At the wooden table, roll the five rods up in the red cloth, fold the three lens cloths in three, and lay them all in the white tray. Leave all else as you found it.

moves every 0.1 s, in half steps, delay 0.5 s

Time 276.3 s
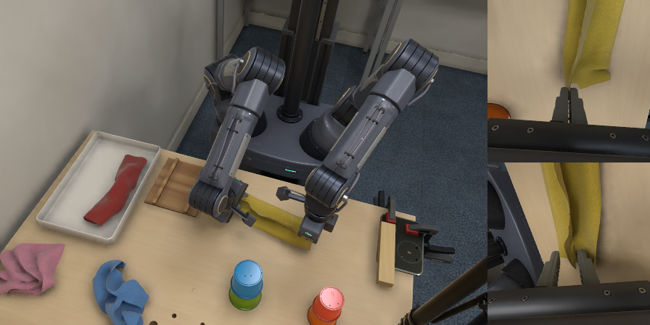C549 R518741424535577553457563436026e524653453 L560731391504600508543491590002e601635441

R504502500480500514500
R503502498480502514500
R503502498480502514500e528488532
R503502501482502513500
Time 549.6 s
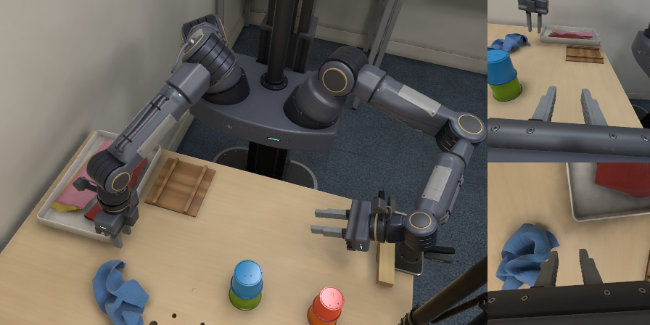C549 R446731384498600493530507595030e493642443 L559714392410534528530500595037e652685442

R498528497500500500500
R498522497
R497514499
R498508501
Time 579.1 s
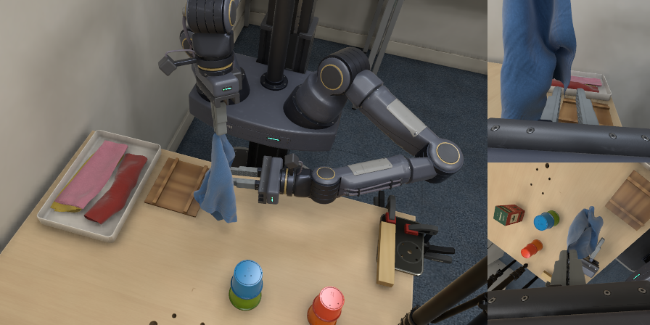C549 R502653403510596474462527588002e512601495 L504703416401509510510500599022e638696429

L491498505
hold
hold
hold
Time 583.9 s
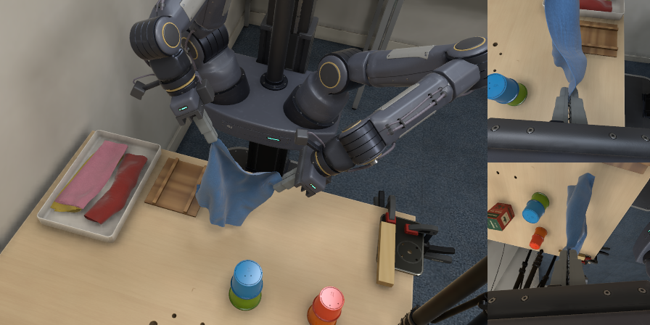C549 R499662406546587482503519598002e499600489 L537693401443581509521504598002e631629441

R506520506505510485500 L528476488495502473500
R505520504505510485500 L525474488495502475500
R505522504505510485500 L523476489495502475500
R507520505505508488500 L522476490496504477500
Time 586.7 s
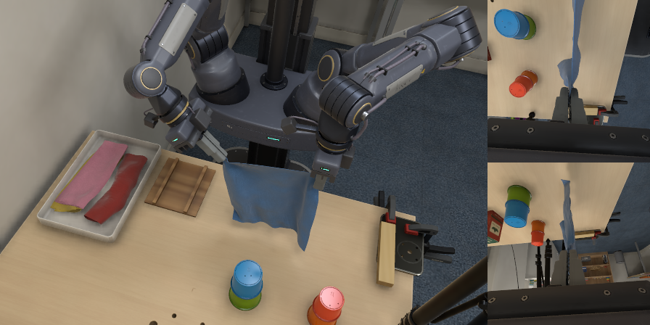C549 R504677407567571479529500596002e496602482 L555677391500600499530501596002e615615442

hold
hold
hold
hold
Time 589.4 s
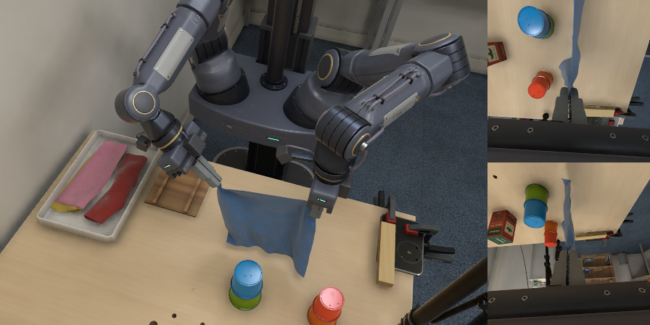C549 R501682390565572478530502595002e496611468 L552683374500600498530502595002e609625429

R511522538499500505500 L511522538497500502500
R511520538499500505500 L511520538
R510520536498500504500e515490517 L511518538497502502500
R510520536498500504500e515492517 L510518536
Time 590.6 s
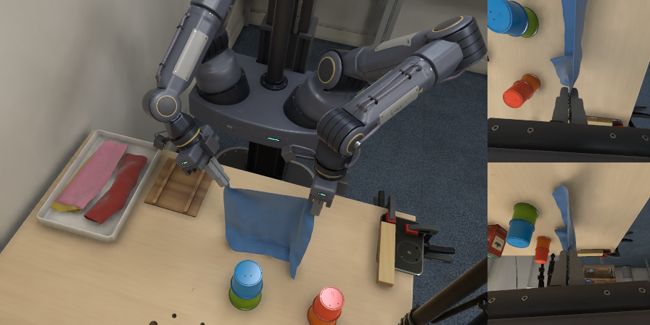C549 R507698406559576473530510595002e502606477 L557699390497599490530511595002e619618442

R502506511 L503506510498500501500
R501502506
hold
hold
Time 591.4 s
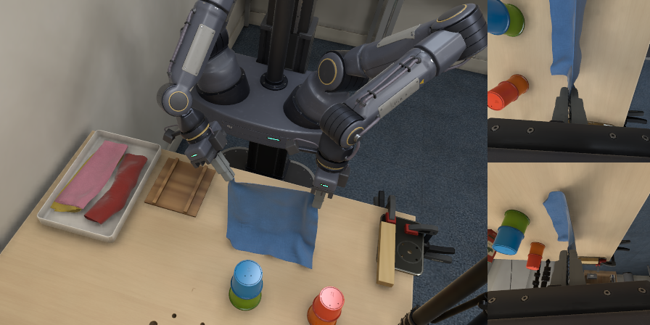C549 R509703413556578471530514594002e503604481 L560704397496599487529514595002e622616446

L499498503
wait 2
R500502504 L500502507
R502506511498500501500 L502506511
R503512517499500503500 L505510516497500499500
R505516525498500504500 L506516522496500500500
R508522530498500504500 L508522530
R510528536498500504500 L510528536497502502500
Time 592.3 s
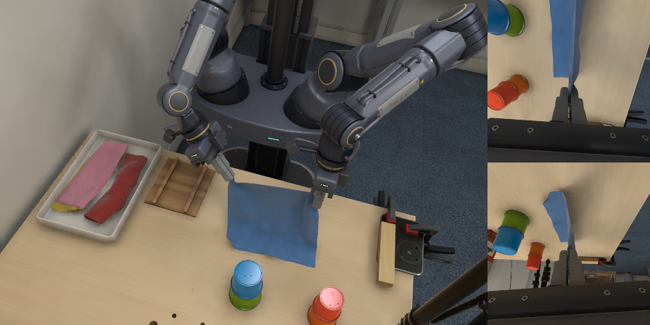C549 R509703413556578471530514594002e503604481 L560704397496599487529514595002e622616446

R510530536e511502503 L511530538497502502500
R508530537499500503500e510502501 L511530538497500502500
R508532537498500504500e509502499 L511530538496500500500
R511532538498500504500 L511532538496500500500
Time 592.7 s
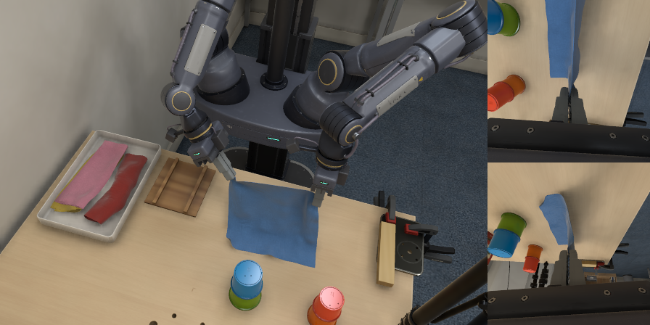C549 R510707418554579470530516594002e504603482 L561708401496599485529516594002e622615449

R510532536499502505500 L510532536497500502500
R510534536 L511532535497500502500
R510534536498500504500 L511532535496500500500
R509534534 L510532533
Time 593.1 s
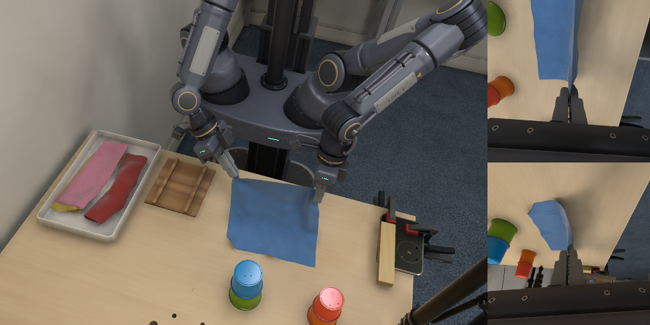C549 R512714425552579469530517594002e505604483 L563714409494598482530519594002e622613452

R510534536498500504500 L509534534496500500500
R510534536 L510534536
R511532535498500504500 L510532536497500502500e507512484
R510532536498500504500 L510532536497500502500e509518481
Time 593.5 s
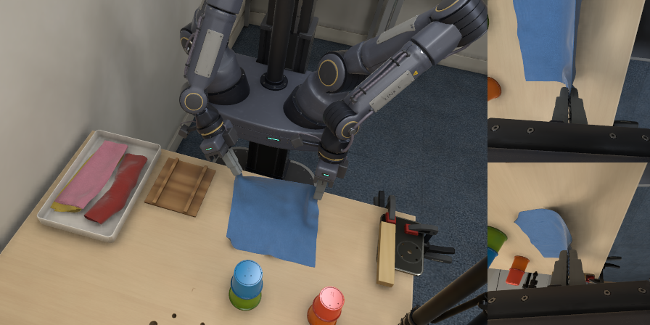C549 R515721433549581467530520593002e507605482 L566722417494598479530522593002e622612453

R509528534498500504500 L511530535e511520480
R508526533499500503500 L509526532496500500500
R506522526499500503500 L508522525
R506518522499500503500 L506518522496500500500
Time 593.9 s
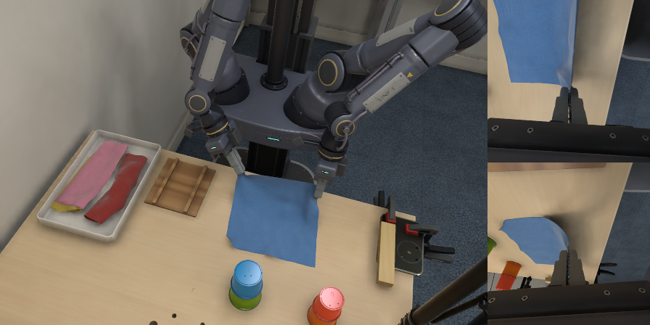C549 R517728439548581466529521593002e511608478 L568729423493597477530524593002e622614451

R505512516 L503510517
R502508511498500501500 L500506512
hold
L499500503
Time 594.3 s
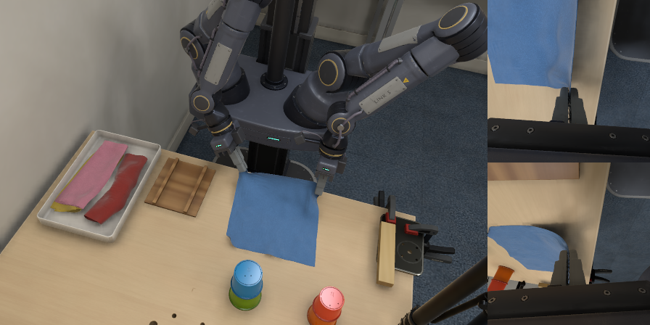C549 R518734445546582466529523593002e517612475 L570735429492596475529526592002e625619446

hold
hold
R500498500503500501500 L500498500503500501500
R498498497504500500500 L501498497506500499500
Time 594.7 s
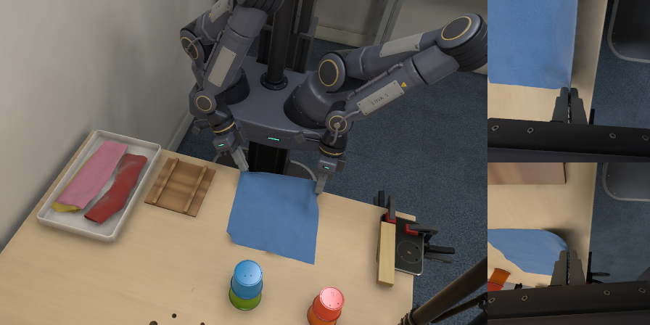C549 R519736447545582465529524593002e520615474 L570737431492596474529527592002e626621444

R499496491508500498500 L500496493510500497500
R497494488512500497500 L497494488513498495500
R499492482517498497500 L499490482516498495500
R496490477517498497500e470490497 L496490481516498495500
R496492474517498497500e478496494 L495492480516498495500
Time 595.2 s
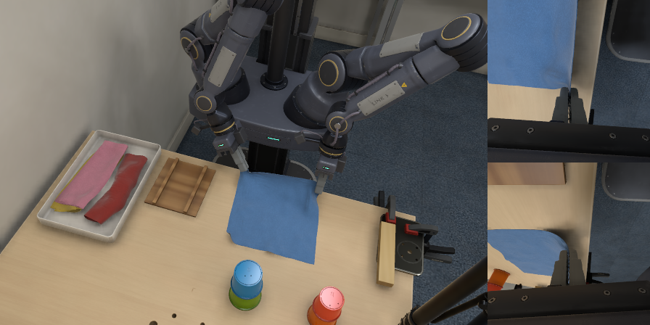C549 R519736447545583467529522593002e519614475 L571737431492597476529525592002e625620445

R495494473517498497500e485502490 L496494477518498494500
R495494473515498498500 L496494477519498496500
R494496474515498498500 L496496477519498496500
R495498475517498497500 L496500477518498494500
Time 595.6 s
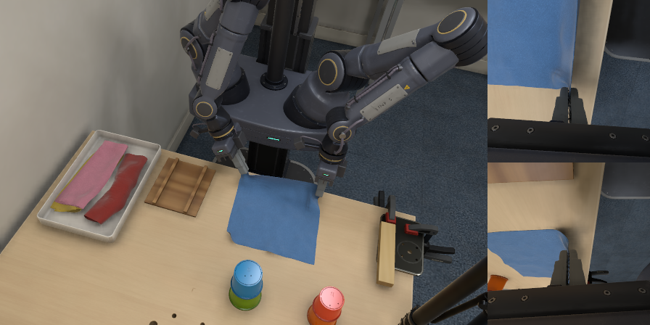C549 R519734443547585476528512595002e513611474 L570735427496599486529515595002e623618445

R494502474517500497500 L495502475518500494500
R494502474517500497500 L496504477516500495500
R494506474517498497500 L497504479516498495500
R494508474517498497500 L495508480516498495500
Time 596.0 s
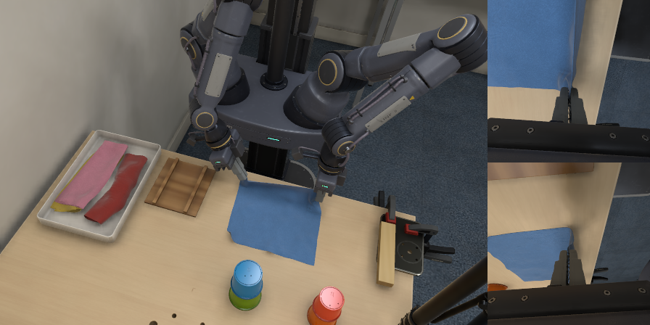C549 R518733437548586486527500596002e511612472 L570734422499600499528501596002e624622441

R494510474516498495500 L494510478518498494500
R495512475516498495500 L495512480518498494500
R494514478517498497500 L496512481518498494500
R495514480515500498500 L496514481516498495500
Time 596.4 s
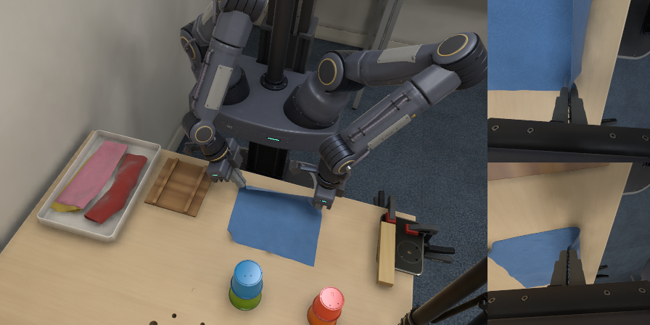C549 R517734431550587498526487596002e511617466 L569735417502599511527488596002e623628435

R496514481515500498500 L495514484518498494500
R495514484516498495500 L496512486518498494500
R496512486516498495500 L497510490516498495500
R497512490515498498500 L498510492516498495500
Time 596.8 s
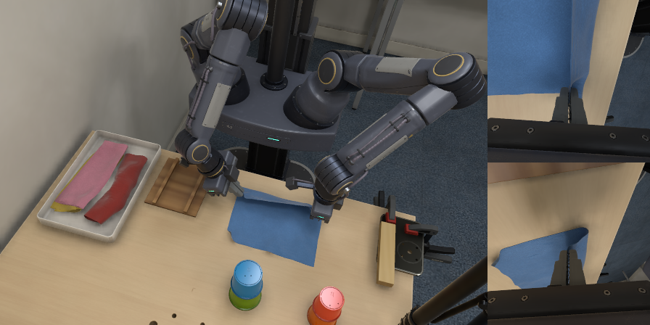C549 R516737425552585509524475594002e510624459 L568738412506597524525475594002e621635428

R498508497513498499500 L498508497514500496500
R498506497511500498500 L499504498510500497500
R499504498505500497500 L499502498505500497500
Re503512494
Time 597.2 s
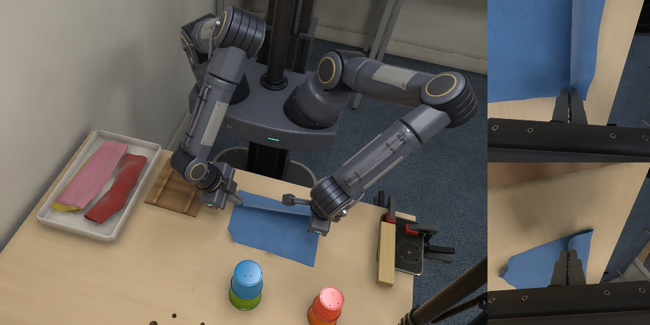C549 R515740421554582520522464590002e509631453 L567741409508593536522463590002e618642421

hold
hold
R498498501
hold
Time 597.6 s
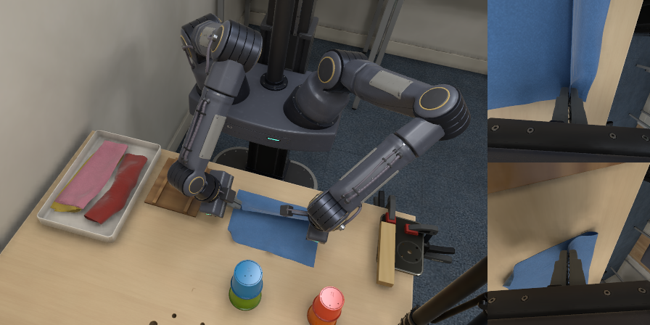C549 R515742420555579526521456588002e508635450 L567742408511589544521455587002e615646418

hold
R500498500
hold
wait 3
L497498499
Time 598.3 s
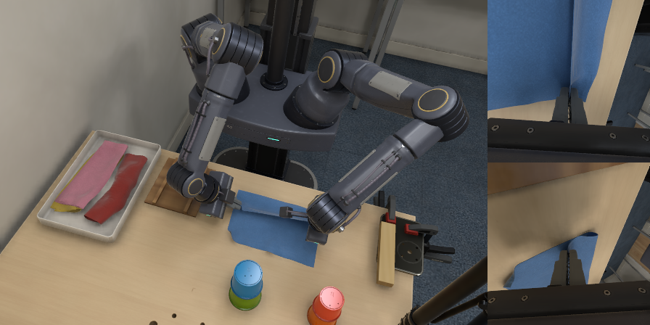C549 R515742420555580526521457588002e509636450 L567742408511589544521455587002e615647418

R498500501 L498498497
L499500494503500501500
R500500500 L498500492
R500500500502500499500 L497500490
L497498490
R498500501 L499500494
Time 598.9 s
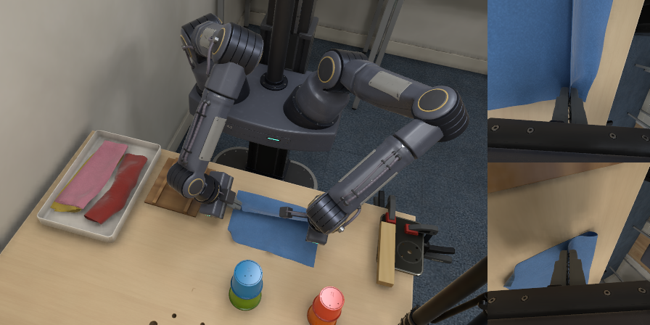C549 R515742420555580526521457588002e509636450 L567742407511589544521455587002e615647418

L500498496
hold
hold
hold
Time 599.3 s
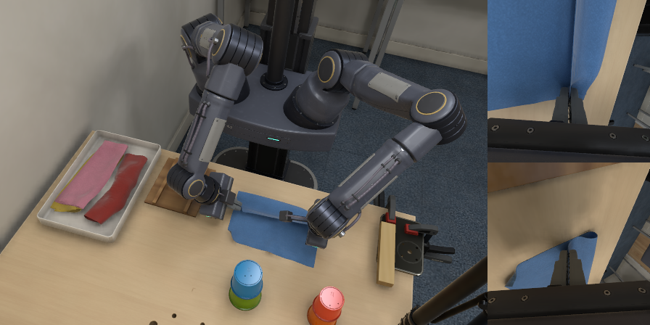C549 R515742419555579527521456587002e509637449 L567743405510589545521454586002e614648417

R499498503500500500516 L499500503500498500516
hold
hold
hold
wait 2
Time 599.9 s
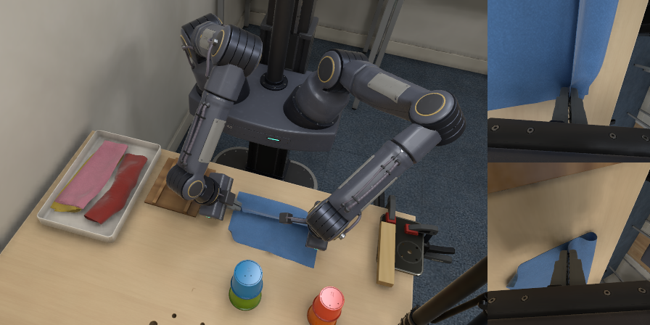C549 R515742419555579527521456587002e509637449 L567743404510589545521454586002e614648417

hold
hold
hold
hold
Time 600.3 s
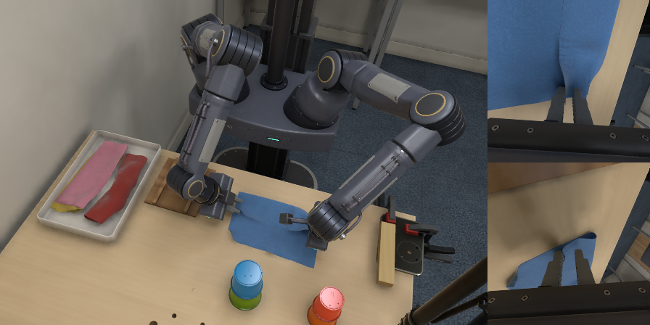C549 R515742419555579527521456587018e509637449 L567743404510589545521454586018e614649417

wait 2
R497496499 L497494499
R495492496 L497490495
R491486493 L495484491
R488482491 L495480487
R487478489 L494478485499502498500
R487478489 L494476485
R487478489 L493476483
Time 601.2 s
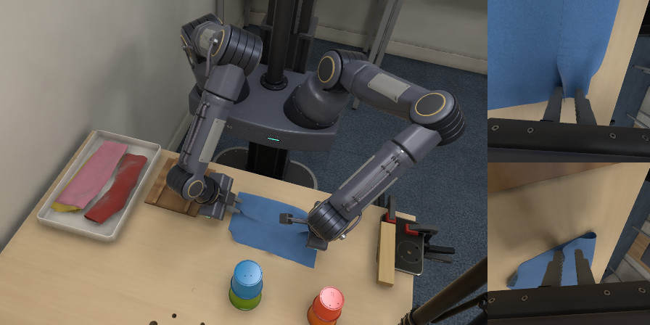C549 R515741419555579527521456587018e508637449 L567742403510589545521454586018e614648417

R488478488498498501500 L495476484498500501500
R489478490 L494478485
R492480491 L495480487
R493486492 L495486491
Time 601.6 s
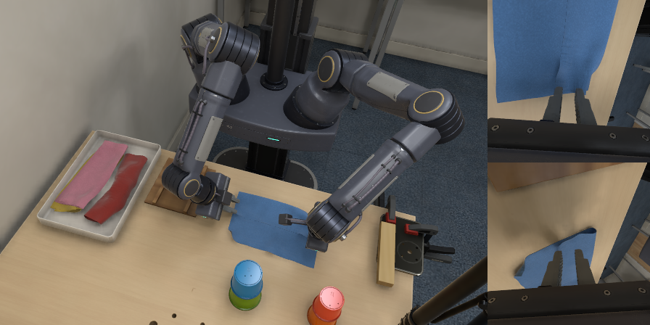C549 R513737416555579527521456587018e507635449 L565738400511589545521454586018e612647417

R495490496 L497490495
hold
hold
hold
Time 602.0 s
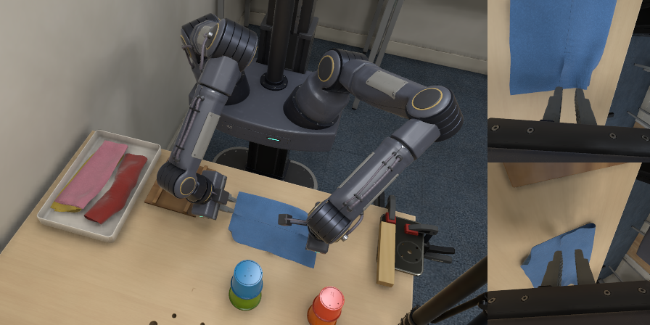C549 R511733414554580527520456588018e505634450 L565734397510589544521455587018e611646417

hold
hold
hold
hold
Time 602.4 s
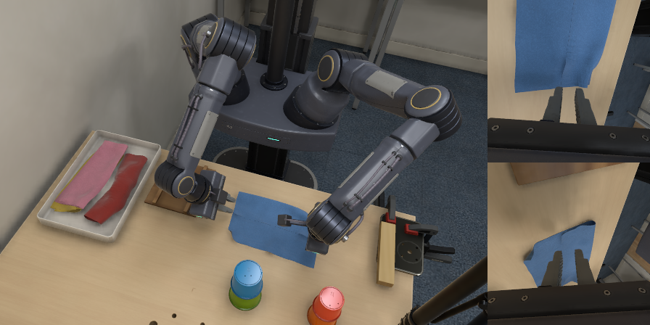C549 R510732413554580527520456588018e505633450 L564733396510589544521455587018e610645417

R498500501497500506512 L499498498496500500512
R498498497494500510500 L498498497491502501500
R501498490491500517500 L498498492486502504500
R501498486490498522500 L496498486482504506500
R503498482489498525500 L495500480482504506500
R503498477486498524500e547502517 L495500475481504504500
R503500477488498523500 L495502475481502504500e509498504
R502502476488498523500 L494502478482502506500
R502504476488498523500 L494506478482504506500
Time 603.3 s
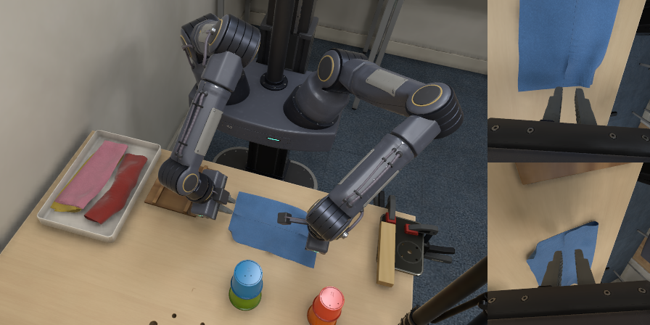C549 R510732411547585523524462589026e510632453 L564733394509592537523461589029e612643418

R503506477488498523500 L496508477481504504500
R504508479488498523500 L495512480481504504500
R502512480488498523500 L496514481482502506500
R503516482488498523500 L497516483482502506500
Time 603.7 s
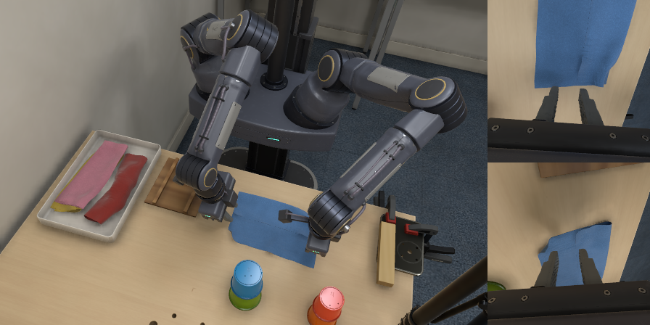C549 R511732407531594517528474592030e519632456 L563733389507597525526474593030e613642419

R503516485487500521500 L496516486482504506500
R502514492490500515500 L495514491488504503500
R501512497496500509500 L498512497494502501500
R497510499 L497510499
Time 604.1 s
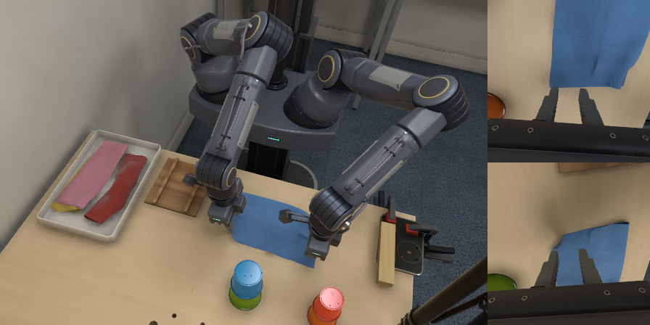C549 R512734401514599509530487595030e528635459 L562736384504599512530487595030e614641420

R498506501 L500506500
hold
R499500503
hold
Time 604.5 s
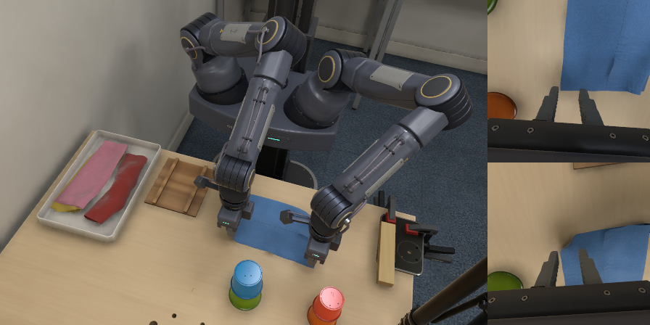C549 R512737398501600502531498595030e534639461 L562739381501600503532497595030e615641421

hold
R498504501 L498502504
R498510501 L498506504498498501500
R501516502499498498500 L498510504
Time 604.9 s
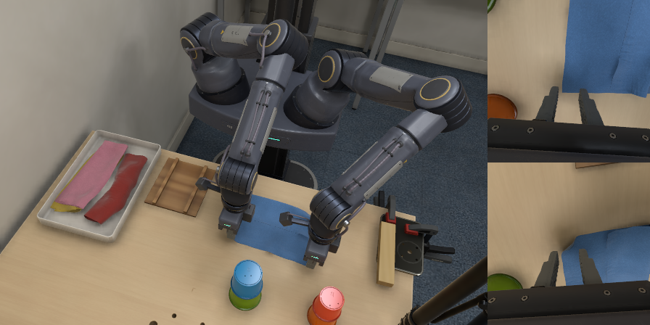C549 R512739398500600502531498595030e534640461 L562740381501600502532498595030e615642420

R501518502 L499512503
R501520502 L499516503
R500520500 L499514503
R500516500e504516495 L499510503
R500510500 L498506504
R499504503
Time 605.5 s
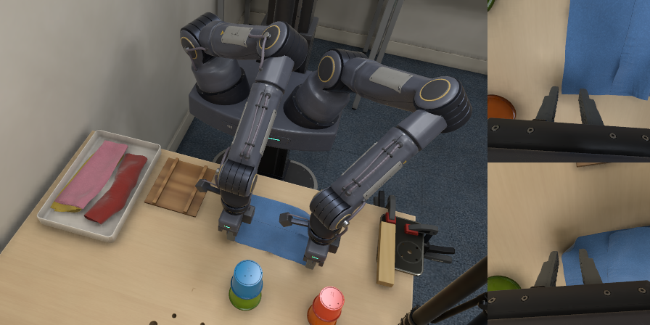C549 R513742398501600502530498595030e534641460 L562743381501600501531498595030e615643420

hold
hold
hold
L501500502
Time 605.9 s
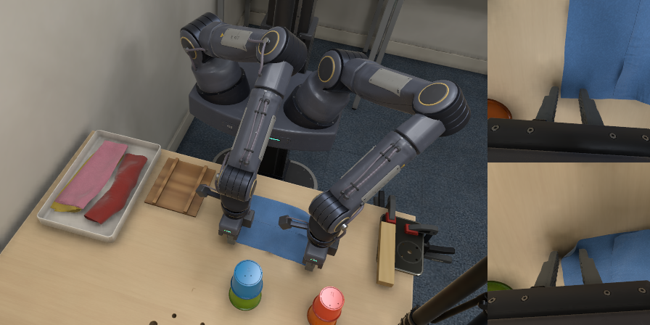C549 R513745398501600502530498595030e535644459 L562745381501600501531498595030e615644419

R499502503 L501502502
R499504503 L498504501
R499506503 L498504501
hold
L499506503
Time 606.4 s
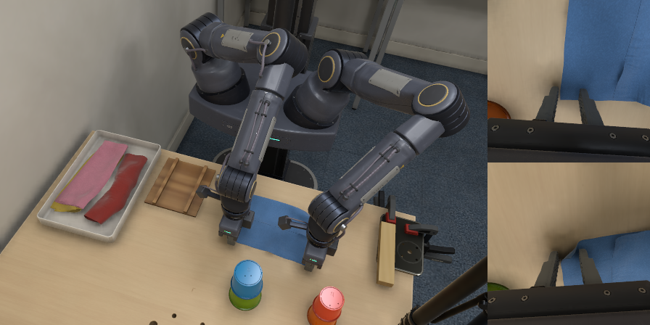C549 R513746398501600502530498595030e535644459 L562746381501600501531498595030e615644419

hold
hold
R499506503500500500494 L499504503500500500494
R500506504 L500504504
R501504506 L500504507
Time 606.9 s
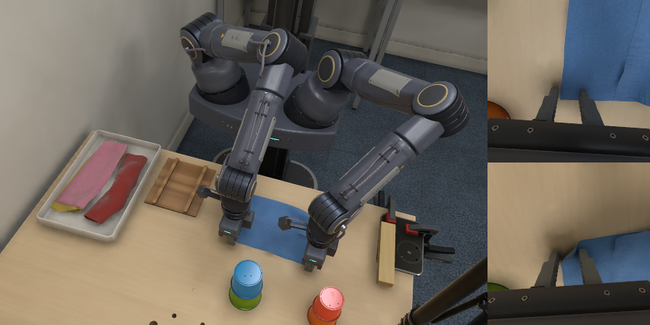C549 R513746398501600502530498595030e534644459 L562746381501600502531498595030e614644419

R501504509502500499500 L501502509500500500500
R502504511 L502502511502500499500
R501504509502500499494 L502504508502500499494
hold
R500504504500500500497 L500504504500500500497
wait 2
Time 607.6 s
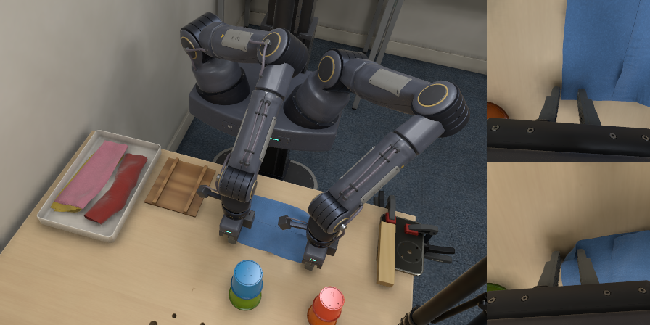C549 R513746399501600503530497595023e535644459 L562746382501600502531498595024e615644419

hold
R499504503500500500495 L499504503500500500494
R499502503 L500502504
R499502505502500499497 L500502504502500499497
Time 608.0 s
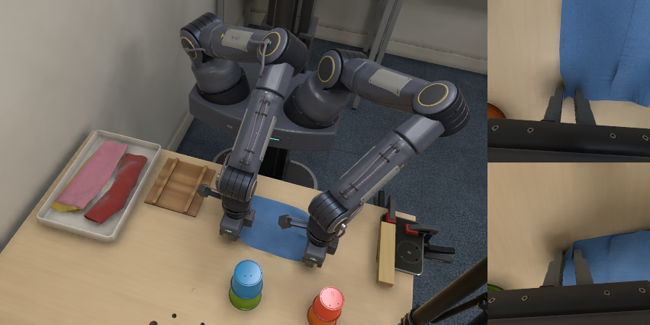C549 R513746399501600503530497595014e535644459 L562746383501600503531497595016e615644419

L501500506
R500502507502500499497 L501500506502502499497
hold
R500502507 L500502504502500499500
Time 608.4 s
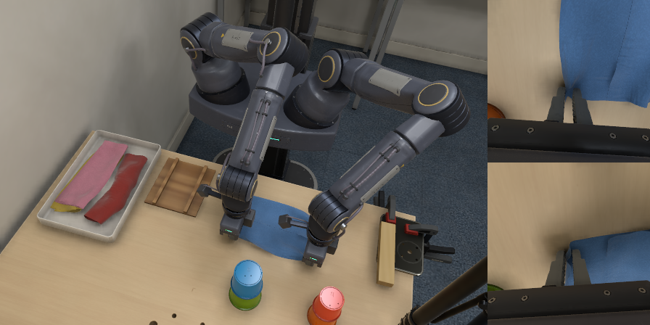C549 R513746399501600503530497595010e535644459 L562746383501600503531497595010e615644419

R500502507503502501500 L501502506
R500502507 L501500506502500499500
hold
R500502504
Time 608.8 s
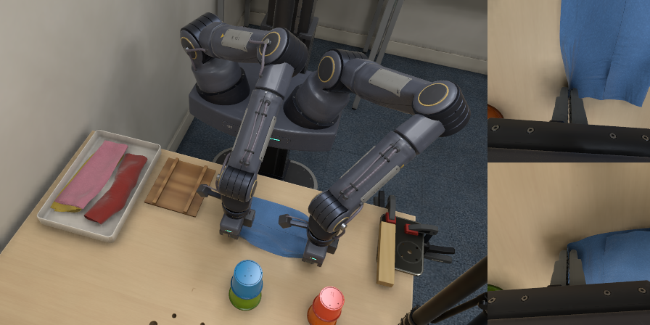C549 R513746400502600504530496595002e535644459 L562746384501600504532496595002e615644419

hold
hold
R500500504 L501498502
R500496504 L501494502
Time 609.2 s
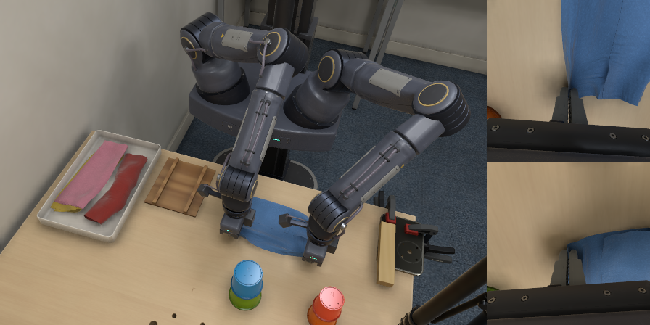C549 R513746400501600505530495595002e535644459 L562746384502600505532495595002e615644419

R500490504 L498488501
R498484504 L498484501
R499478505 L497478499
R501476506 L498474501
R502474508 L499470503
R501474513497500499500 L500470507498500501500
